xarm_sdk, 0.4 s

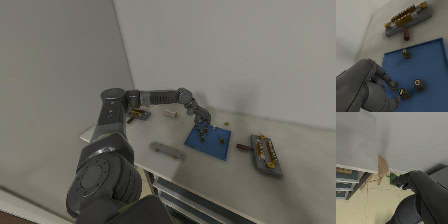R 320 -388 241, 0 0 -100, 100 0 0, 96, tips 15 -12 123, 21 106 124, 4 106 125, -13 107 122, -28 104 102. L 483 369 62, 0 0 -100, -81 58 0, 9, tips 15 -30 124, 15 -64 126, 6 -44 74, -10 -40 66, -22 -39 60. Base. Head 56 32. Camera 82 74 505, 44 70 -57, 82 -57 -7
right.set_servo_cartesian([319.7, -388.0, 241.1, -179.9, 0.0, 90.1])
right.set_gripper_position(850)
right.move_thumb(15.0, -12.0, 123.1)
right.move_index(21.1, 105.6, 124.2)
right.move_middle(4.0, 106.3, 125.3)
right.move_ring(-12.5, 106.7, 121.6)
right.move_little(-28.2, 104.4, 102.2)
left.set_servo_cartesian([483.4, 368.7, 61.6, 179.8, 0.0, -125.5])
left.set_gripper_position(78)
left.move_thumb(15.0, -30.0, 124.1)
left.move_index(15.0, -64.1, 125.6)
left.move_middle(6.5, -43.5, 74.2)
left.move_ring(-9.5, -40.2, 65.6)
left.move_little(-21.5, -39.3, 59.5)
base.move(0.0, 0.0, 0.0)
head.move(55.5, 32.2)

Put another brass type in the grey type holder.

right.set_servo_cartesian([319.6, -388.0, 241.1, -180.0, 0.0, 90.1])
left.set_servo_cartesian([481.8, 367.3, 56.8, 179.8, 0.0, -126.0])
left.set_gripper_position(79)
left.move_thumb(15.1, -29.8, 124.1)
left.move_index(14.7, -63.8, 125.5)
left.move_middle(6.4, -43.7, 74.3)
left.move_ring(-9.5, -40.2, 65.7)
left.move_little(-20.7, -38.7, 58.7)
